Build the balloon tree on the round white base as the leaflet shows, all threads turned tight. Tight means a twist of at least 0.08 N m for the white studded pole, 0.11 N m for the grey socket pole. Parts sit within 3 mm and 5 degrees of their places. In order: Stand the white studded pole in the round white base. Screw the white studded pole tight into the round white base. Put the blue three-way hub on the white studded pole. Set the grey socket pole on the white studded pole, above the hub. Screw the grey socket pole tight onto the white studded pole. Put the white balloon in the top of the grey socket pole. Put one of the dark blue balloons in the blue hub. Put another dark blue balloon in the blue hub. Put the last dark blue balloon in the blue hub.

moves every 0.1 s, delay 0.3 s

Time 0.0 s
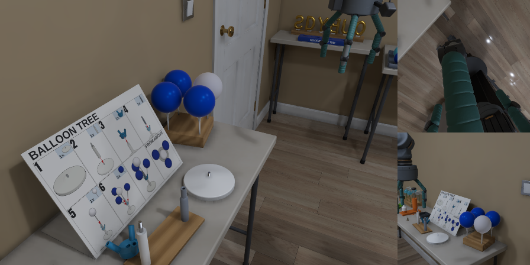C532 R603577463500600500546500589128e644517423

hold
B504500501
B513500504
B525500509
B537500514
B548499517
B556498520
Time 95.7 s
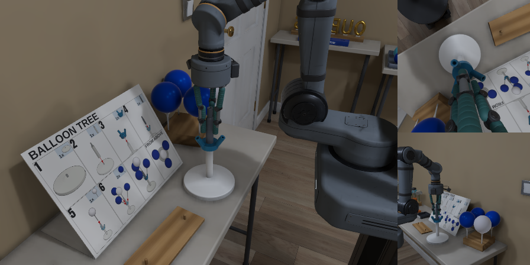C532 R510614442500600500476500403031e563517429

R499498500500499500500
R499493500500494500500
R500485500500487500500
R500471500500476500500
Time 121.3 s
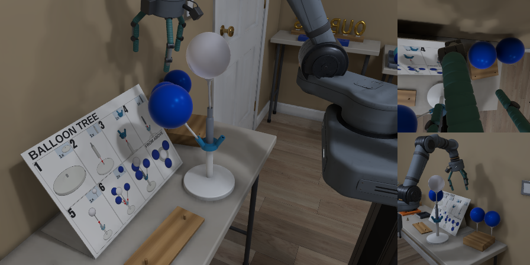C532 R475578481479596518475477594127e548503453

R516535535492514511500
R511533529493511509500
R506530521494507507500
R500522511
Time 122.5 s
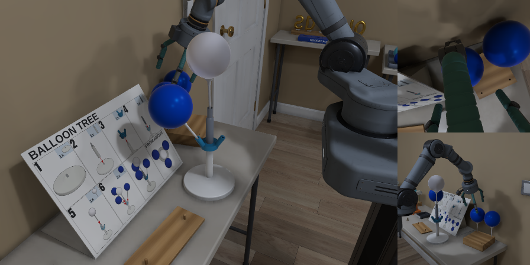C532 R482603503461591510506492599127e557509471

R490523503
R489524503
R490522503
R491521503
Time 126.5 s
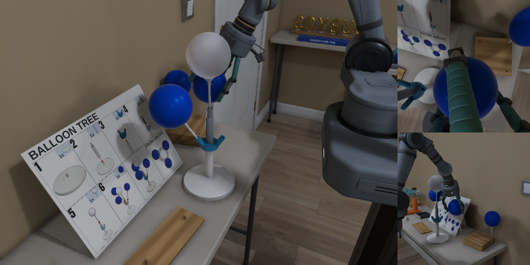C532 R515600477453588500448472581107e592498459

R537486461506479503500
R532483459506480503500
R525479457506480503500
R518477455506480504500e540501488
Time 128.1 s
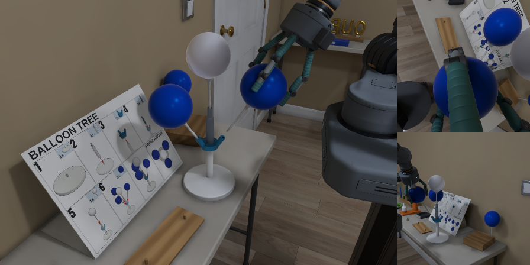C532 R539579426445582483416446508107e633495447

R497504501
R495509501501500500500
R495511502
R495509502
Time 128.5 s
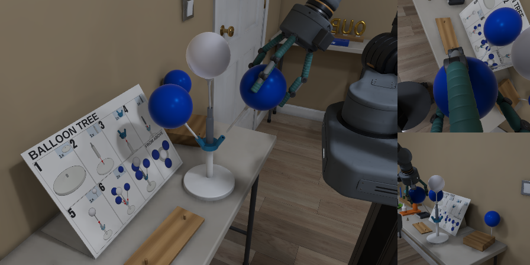C532 R539580426445582483416446508107e632495447

R495509502
R495510503
R494511503
R493511502
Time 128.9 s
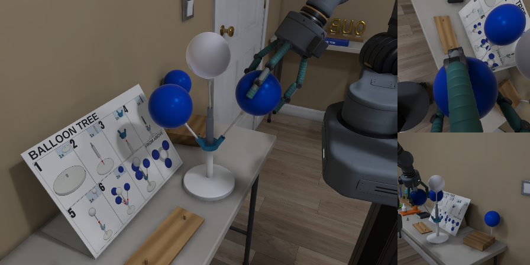C532 R536584427445582484416446507107e627494447

R494511502
R495509502
R497505502
hold
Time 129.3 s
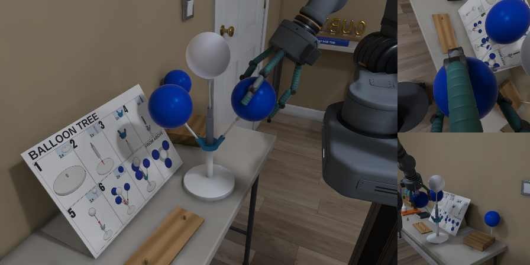C532 R534589428445582484416446507107e622494449

hold
hold
hold
hold
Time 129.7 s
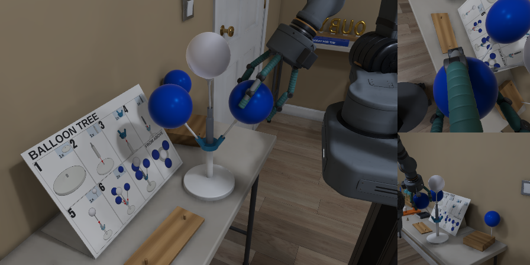C532 R533590429445582484416446507107e620494449

R500501500500500500520
hold
hold
hold
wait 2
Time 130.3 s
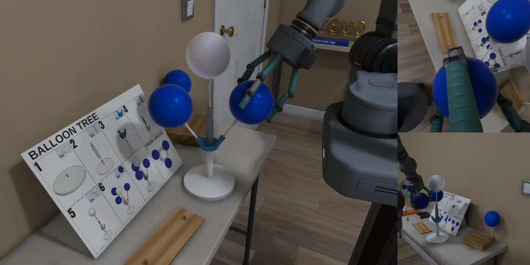C532 R533590429445582484416446507115e620494449

R501498500
R504494501
R509486503500500499500
R516474506500499498500
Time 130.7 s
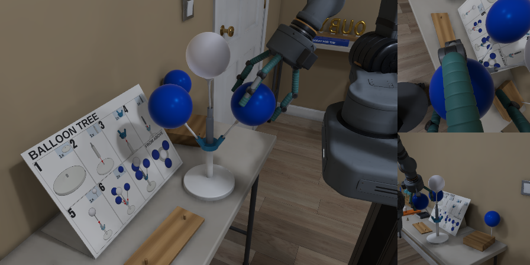C532 R533590429445582484416446507127e620494449

R520465510500499496500e534503496
R519466516499499493500e523502491
R514473522499500492500e509501489
R508487533499502493500e498499489
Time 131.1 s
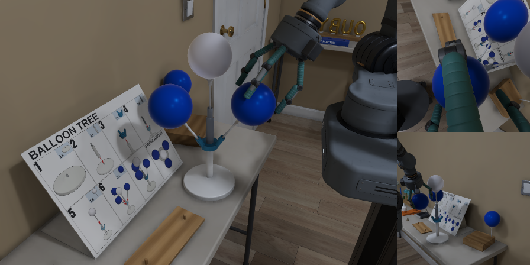C532 R538582430447583483415447506127e632495448

R503500545499505495500
R497508553500507496500
R491511556500508496500
R484513555501508496500
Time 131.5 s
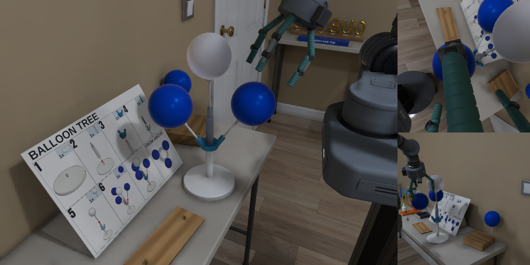C532 R544573442455588483411456509127e632495444

R478515554501509496500
R474516551501509496500
R471516550502508496500
R469516548502508497500
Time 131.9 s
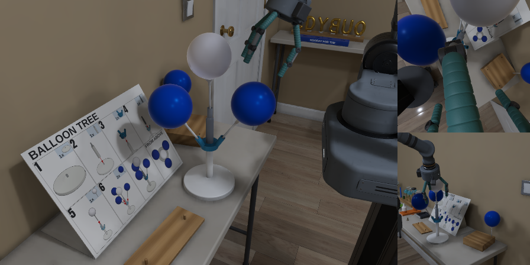C532 R540577465459590486410461519127e617494449

R468517547502509497500
R467517547502509498500
R466516547502508498500
R466516546502508498500
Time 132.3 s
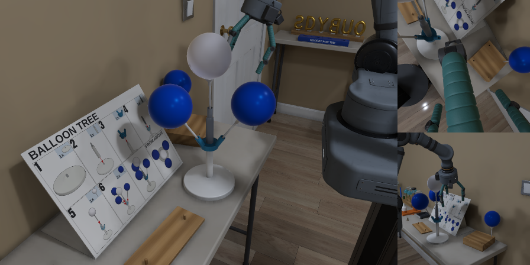C532 R528584486463592491410467529127e598498462

R465515546502509498500
R464514545502509498500
R463513545502508498500
R461512543502508498500
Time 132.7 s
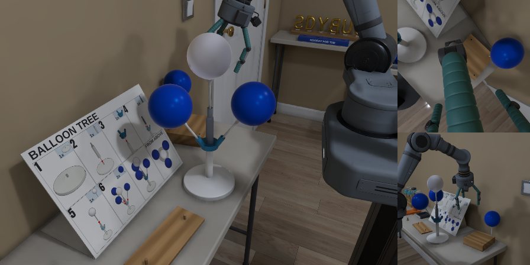C532 R514590506466594496413471540127e580505475

R461511540503508498500
R466512532503506499500
R474514522502505500500
R484515512
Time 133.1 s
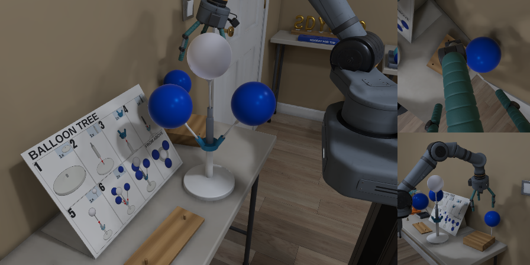C532 R498595525470595500417474550127e561517486

R492513505
R496508501
hold
hold
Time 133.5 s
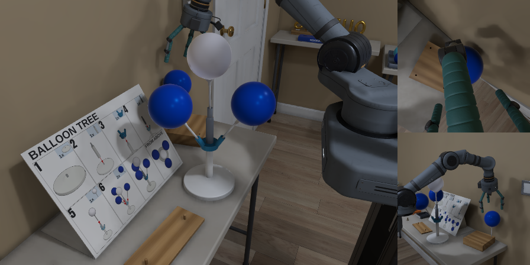C532 R489601533472596503420474554127e552524490

hold
R499504500
R497510500
R494518501
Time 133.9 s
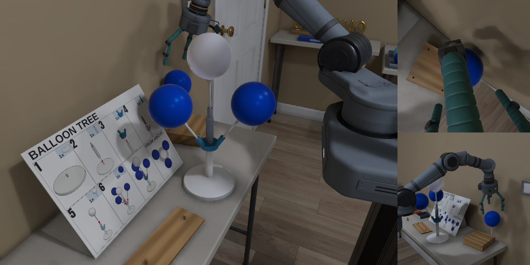C532 R489602533471596504420473554127e552524490

R492524501
R492526501
R493524501
R493523501
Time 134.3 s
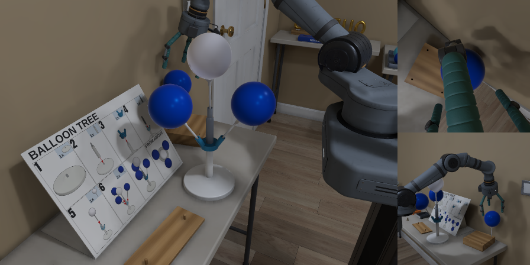C532 R487608533471596504420474554127e550528491

R493522501e495516503
R494517501
R497511501
R498505500
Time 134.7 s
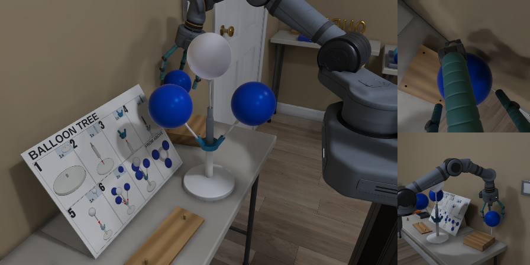C532 R484619534471596504420474554127e547534493

hold
R500500500
R501500500500500500478
hold
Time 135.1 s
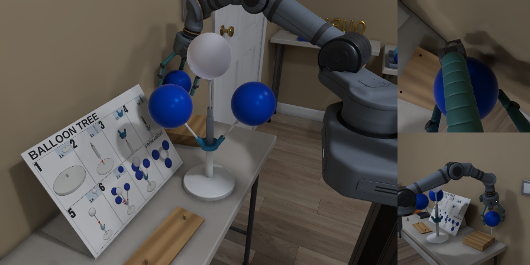C532 R482623534471596504420473554127e546536493

R500500500
hold
hold
hold
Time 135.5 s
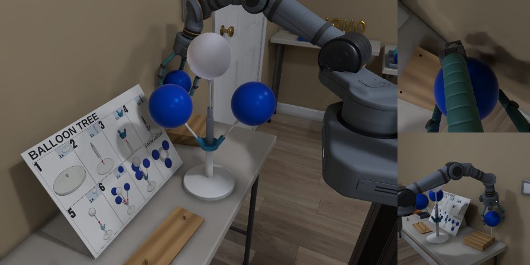C532 R482623534471596504420473554118e546536493

hold
hold
R500494500
R500487500
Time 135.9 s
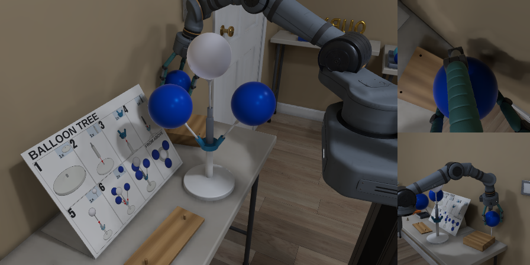C532 R482623534471596504420473554107e546536493

R500476500
R500469500
R502467496499500500500
R505468489497500500500
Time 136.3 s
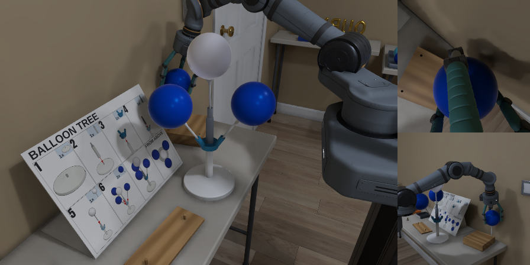C532 R482619534471596504420473554107e547534492

R511472477494501499500
R516475465490502499500
R520476457488502499500
R522475455487502499500
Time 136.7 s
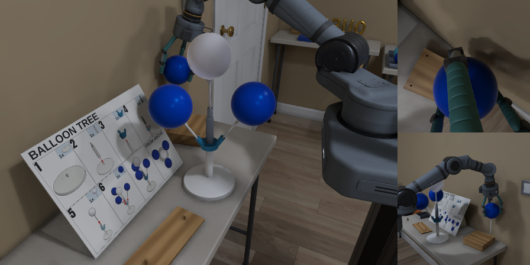C532 R484605531471596502420475554107e549526489

R522474453487501499500
R522475453487501498500
R522475454486502498500
R522475454486502498500
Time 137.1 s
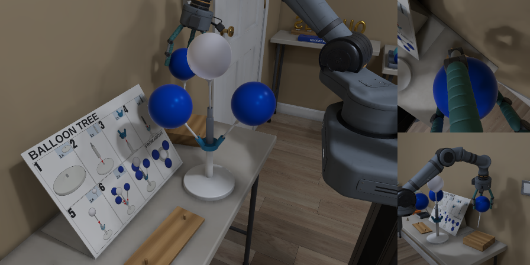C532 R492594512471595487422485561107e559515483

R521475454487501498500
R521476455487501498500
R517483462489501498500
R512492471492500498500
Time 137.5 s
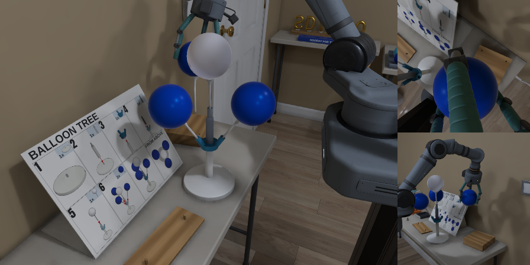C532 R501583493472591470424497565107e568507476

R506502482495500499500
R502507490
R501506496
hold
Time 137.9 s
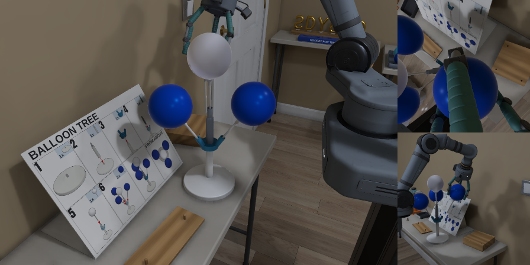C532 R508577478473587459425507565107e574503472

hold
hold
R500504497499500499500
R500508495e501504502
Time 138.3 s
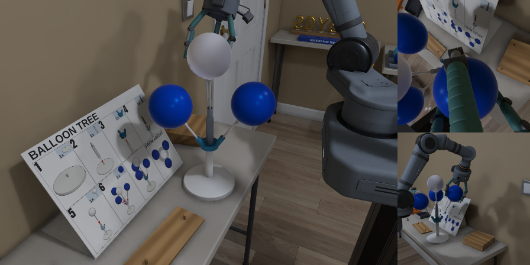C532 R508579476473587458425508565107e574503472

R500509495499500500500e503503501
R501508496
R501508495
R500508495
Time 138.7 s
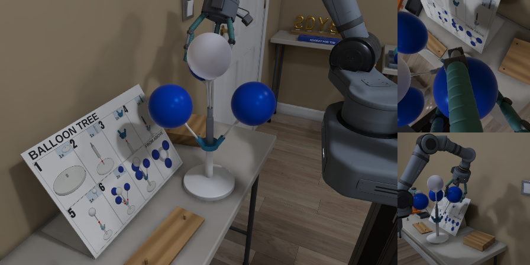C532 R508582475474586457425509565107e574504472

R500508495
R501509495
R501510494
R501510494
